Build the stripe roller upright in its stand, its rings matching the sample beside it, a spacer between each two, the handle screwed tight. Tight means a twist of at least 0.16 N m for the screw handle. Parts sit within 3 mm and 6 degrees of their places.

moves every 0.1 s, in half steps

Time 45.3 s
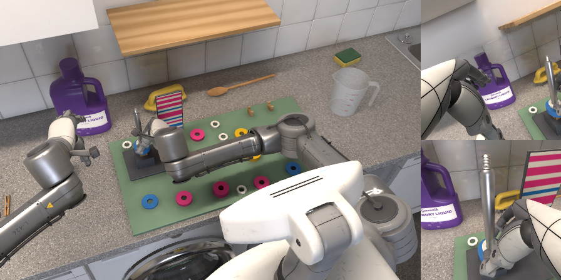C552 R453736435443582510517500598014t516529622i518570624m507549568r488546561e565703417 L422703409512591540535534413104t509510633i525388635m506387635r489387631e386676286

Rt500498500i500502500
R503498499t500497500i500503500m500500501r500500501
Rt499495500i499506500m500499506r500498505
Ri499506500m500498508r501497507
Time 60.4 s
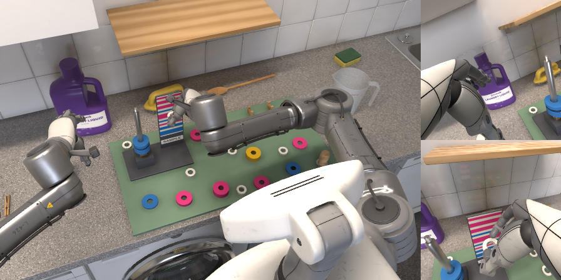C552 R476705437444582512522500598012t516531623i518570624m507548568r488546561e585687425 L422703409512591540535534413104t509510633i525388635m506387635r489387631e386676286

R431414487500494500500t500508498i501492497e424448502
R424432493t500508497i502491496e418458495
R417456494500496500500t500508497e415468489
R424484493500496500500t500508497e427484486
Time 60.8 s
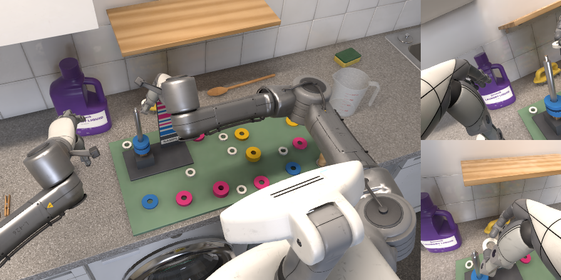C552 R459693436444583510519500598013t516530622i518570624m507548568r488546561e568677424 L422703409512591540535534413104t509510633i525388635m506387635r489387631e386676286

R442502493501496503500t500509497e449496487
R471506495t500509498
R495502497t500509498
Rt500507498i501493497
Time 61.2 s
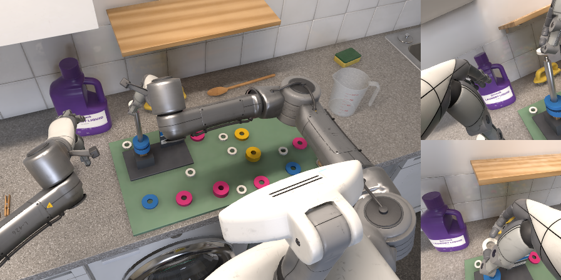C552 R452694435444582510517500598013t516530623i518570624m507548568r488546561e561676423 L422703409512591540535534413104t509510633i525388635m506387635r489387631e386676286

Rt500505499i500495498
R503498499t500504498i500496498m500500502r501500501
Rt500504499m500499503r501499502
R502506496t500504499m500499503r500499503
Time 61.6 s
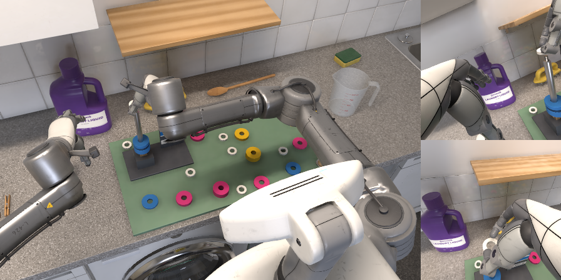C552 R453694435443582510517500598013t516530622i518570624m507548569r489546562e561676423 L422703409512591540535534413104t509510633i525388635m506387635r489387631e386676286

R504522495t500504499m500500502
R504538497
R504548497
R503562499
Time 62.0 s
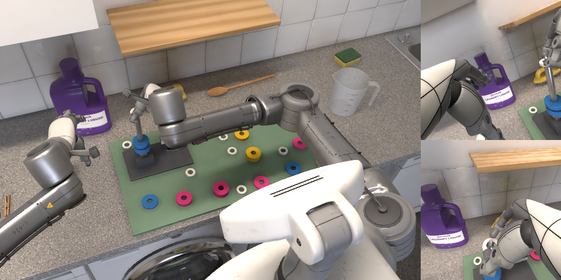C552 R453701435443582510517500598013t516530623i518570624m507548571r489545564e561681422 L422703409512591540535534413104t509510633i525388635m506387635r489387631e386676286

R503582499e505546494
R503594499e506550492
R504596497e510556489
R504586497t500502499i500498499e506550487
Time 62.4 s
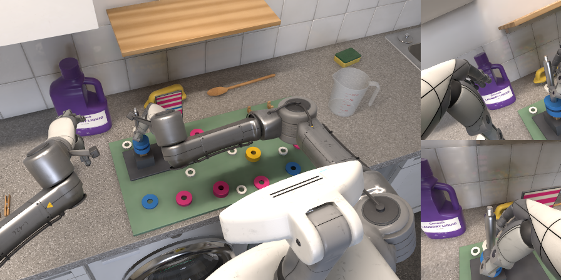C552 R452723435444582510517500598013t516530623i518570623m507548571r489545564e563692420 L422703409512591540535534413104t509510633i525388635m506387635r489387631e386676286

R505568498t500500501i500500501e505540489
R503542499t500499500i500501500e501522494
R504518497e497510496
R503502499t500497500i500503500m500500502r500499502e496504498
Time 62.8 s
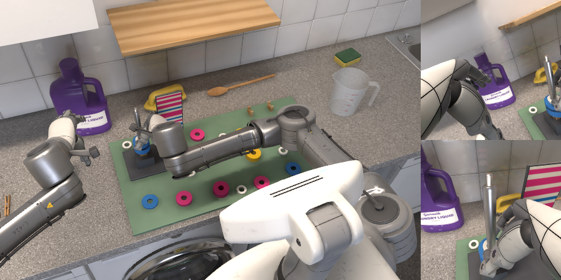C552 R453731435443582510517500598014t516529623i518571624m507548571r489545564e564697419 L422703409512591540535534413104t509510633i525388635m506387635r489387631e386676286

Rt499494500i499506500m500499505r500499504
Ri499506500m500500506r500499505
Rm500499506r500499505
Rm500500504
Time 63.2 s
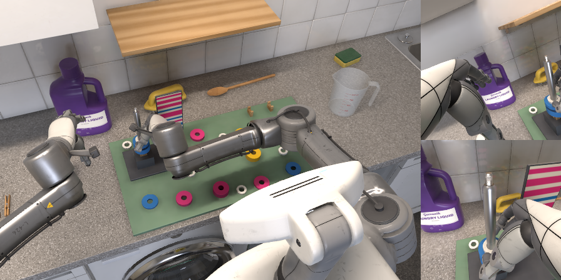C552 R453731435443582510517500598022t515524623i517577624m507547579r489543570e564697419 L422703409512591540535534413104t509510633i525388635m506387635r489387631e386676286

hold
hold
R505496498
hold
Rr500500501
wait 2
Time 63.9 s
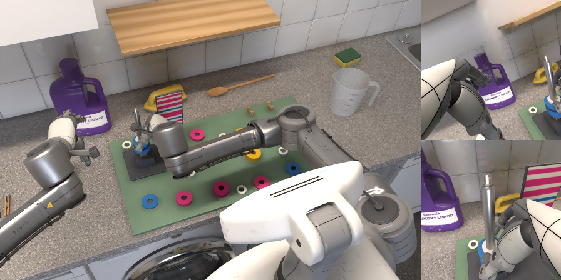C552 R453731435443582510517500598022t515524623i517577624m507547580r489543571e564697419 L422703409512591540535534413104t509510633i525388635m506387635r489387631e386676286

R522482491
R548466483498498499500t500499500i500501500
R576464478498494499500t499495500i499505500
R597476477500488500500t498493502i499507502e593492517
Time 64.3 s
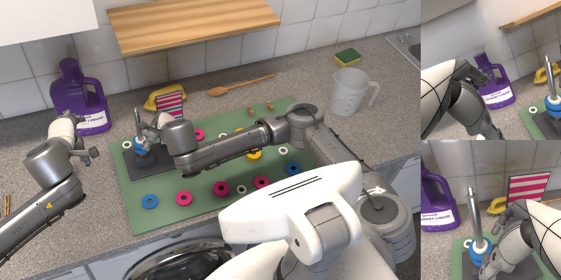C552 R461726432443582508516501599025t515522623i517579624m507547580r489543572e572696421 L422703409513591541535534413104t509510633i525388635m506387635r489387631e386676286

R607498479500480500500e618496513
R608518482500476500500e631504504
R610528483500474500500e636506493
R610530483498474499500e639496486
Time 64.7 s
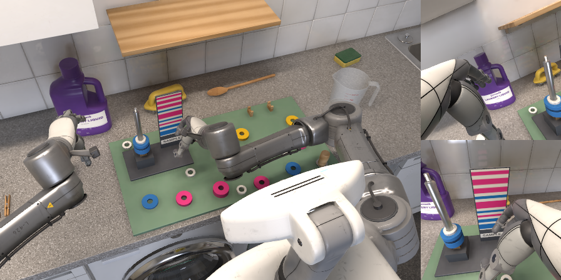C552 R483728428442582500500500600033t514516625i516585626m507547580r489543572e598697422 L423703409513591540534534413104t509510633i525388635m506387635r489387631e386676286

R610530483498472499500
R610528483498472499500
R610528483500474500500
R610530483500474500500e632464449
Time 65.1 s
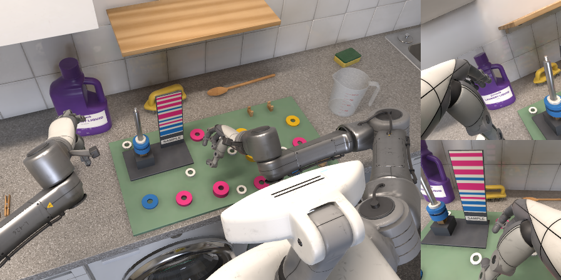C552 R506734424444582489481500598033t514516625i516585626m507547580r489543572e627694415 L423703409513591541534534413104t509510633i525388635m506387635r489387631e386676286

R610530483498472499500
R608528482497472501500
R608528482499474502500
R607530484500474500500
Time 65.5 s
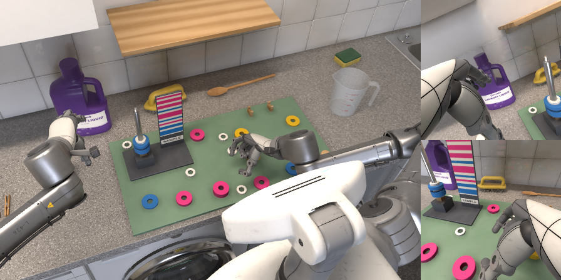C552 R528740419447582479463500593033t514516625i516585626m507547580r489543572e652684401 L423703409513591541534534413104t509510633i525388635m506387635r489387631e386676286

R602540486498476499500
R588548486498478499500
R558554490499486502500
R527552495499494502500
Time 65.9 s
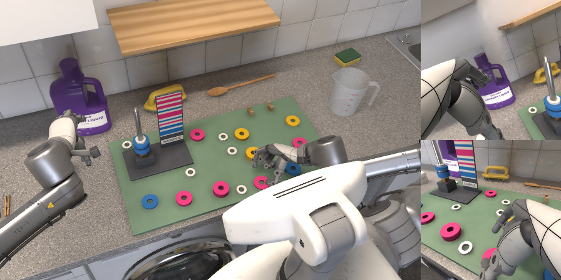C552 R545748417451582472450500586033t514516625i516585626m507547580r489543572e664678390 L423703409512591541534534413104t509510633i525388635m506387635r489387631e386676286

R508536497498498499500
hold
hold
hold
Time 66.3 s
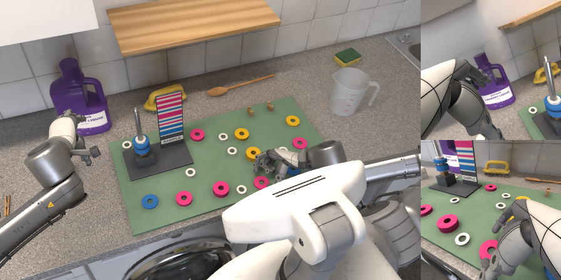C552 R547755416451582470448500586033t514516625i516585626m507547580r489543572e664681389 L423703409512591540534534413104t509510633i525388635m506387635r489387631e386676286

hold
hold
R498498499
hold
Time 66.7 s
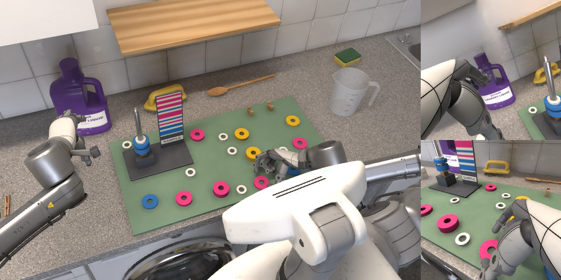C552 R547754416451582470448500586033t514516625i516585626m507547580r489543572e664681389 L423703409512591540534534413104t509510633i525388635m506387635r489387631e386676286

hold
R499500497
hold
R501498498
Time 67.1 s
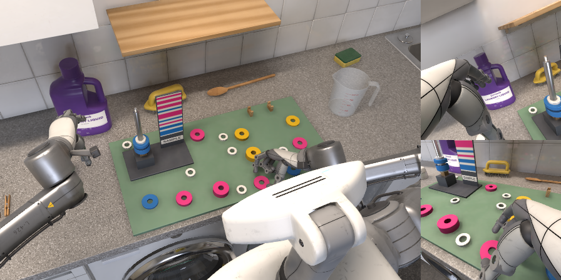C552 R546755416451582470448501586033t514516625i516585626m507547580r489543572e664681389 L423703409512591540534534413104t509510633i525388635m506387635r489387631e386676286

R503506499
R504522500
R504528500t501504498i501497498
R503518499502500501500t501505498i501495498
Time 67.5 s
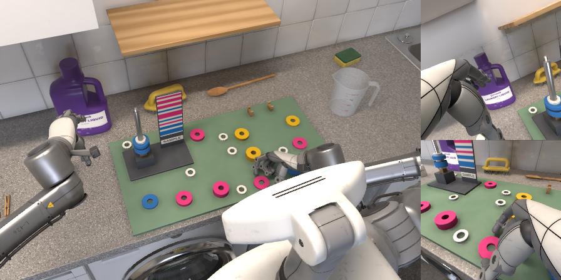C552 R547758417451582470448501586032t514517624i516584625m507547580r489543572e664684389 L423703409512591540534534413104t509510633i525388635m506387635r489387631e386676286

Rt501504498
Ri500497499
Ri500495500
Rt500502500i500495500
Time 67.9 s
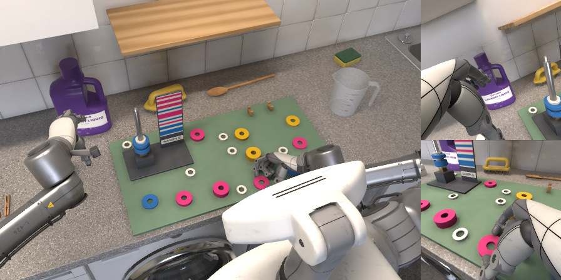C552 R547759417451582470448500586025t515521622i517578623m507547580r489543572e664686388 L423703409512591540534534413104t509510633i525388635m506387635r489387631e386676286

Ri500495500
Rt500501500i500498499r500500499
Rt500504499i501495498m500500498r500501497
R500484500t500507498i501493497m500500496r501500497e496482509
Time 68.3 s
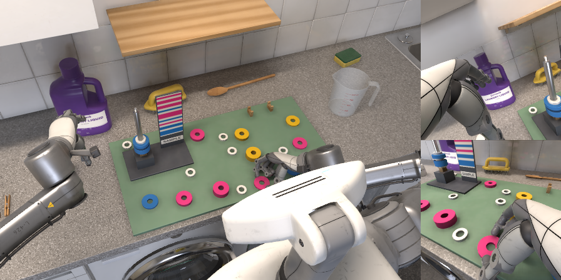C552 R547759417451582471448500586025t515520623i517577624m507547579r489544570e664686388 L423703409512591540534534413104t509510633i525388635m506387635r489387631e386676286

R496458500t500507499r500500497
R475436502500504500500t500509499i501492498m500500497r500500497
R445432505500512500500t501509498m500500497r500500497
R421432509500518500500t501509498i501492498m500500497r500500497
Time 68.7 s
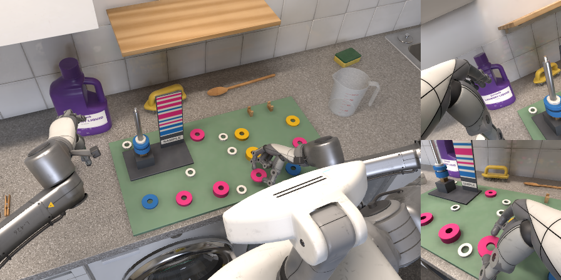C552 R541748418449582473452500588024t515522623i517576623m507547575r489544566e661680393 L423703409512591540535534413104t509510633i525388635m506387635r489387631e386676286

R409436510500520500500t500509498i501491498m500500497r500501497
R405436510500520500500t500508498m500500497r500501497e424516568
R405436510500520500500e410514570
R406438511501520498500t500508498m500500497r500501497
